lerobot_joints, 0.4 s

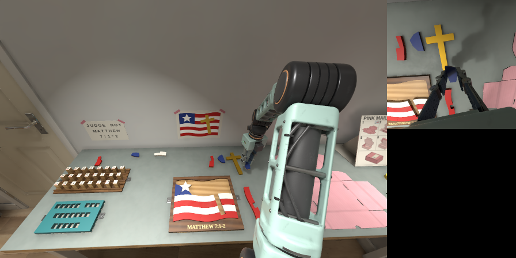R joints 17 34 0 101 0 44 -31, 513 -153 890, 1 -1 -100, 24 -97 1, 28. Torso joints 341. Base. Camera 7 135 1491, 80 0 -60, 0 -100 0
{"j1.pos": 17.0, "j2.pos": 34.5, "j3.pos": -0.3, "j4.pos": 100.5, "j5.pos": -0.4, "j6.pos": 44.5, "j7.pos": -30.7, "grip.pos": 20, "t1.pos": 340.7, "forward.pos": 0.0, "left.pos": 0.0, "turn_left.pos": 0.0}

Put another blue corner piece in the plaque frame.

{"j1.pos": -2.7, "j2.pos": 29.3, "j3.pos": -7.9, "j4.pos": 110.3, "j5.pos": 5.2, "j6.pos": 40.8, "j7.pos": 12.0, "grip.pos": 13, "t1.pos": 340.7, "forward.pos": 0.0, "left.pos": -0.2, "turn_left.pos": 0.0}
